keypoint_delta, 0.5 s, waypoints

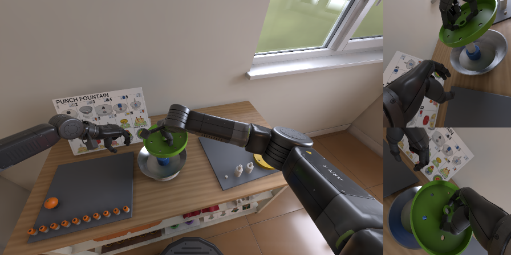R -106 510 418, 0 100 0, -52 1 85, 15, tips 17 26 107, 17 66 108, 6 45 63, -10 43 56, -22 42 51. L -304 536 401, 0 100 0, -65 0 -76, 38, tips 15 -20 124, 24 -73 125, 6 -73 125, -10 -41 66, -22 -39 60. Base. Head 0 46. Camera 1458, 0 72 69, 100 0 0

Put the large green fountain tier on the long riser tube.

R470510488492501512507501487t500509496i502490495m500500500r500500500l500500500 L501500500496499497502499503t500501500i500500500m500500500r500500500l500500500 B500500500
